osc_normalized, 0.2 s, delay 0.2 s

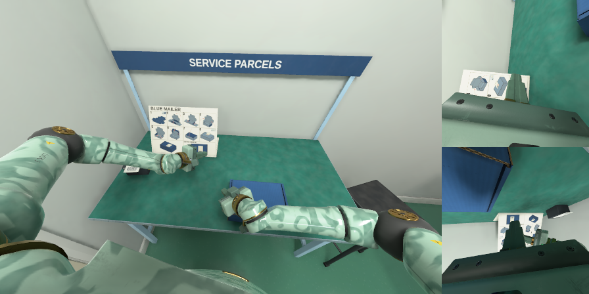R 400 92 156, 54 57 -61, -73 68 -1, 0. L 560 240 174, 80 -43 -43, -47 1 -88, 0. Base. Head 16 45. Camera 108 25 712, 68 20 -70, 28 -96 0

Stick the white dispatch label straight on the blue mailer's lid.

[0.000, 0.000, 0.000, 0.000, 0.000, 0.000, 1.00, 0.000, 0.000, 0.000, 0.000, 0.000, 0.000, 1.00, 0.004, 0.027, -0.005, 0.000, 0.000]
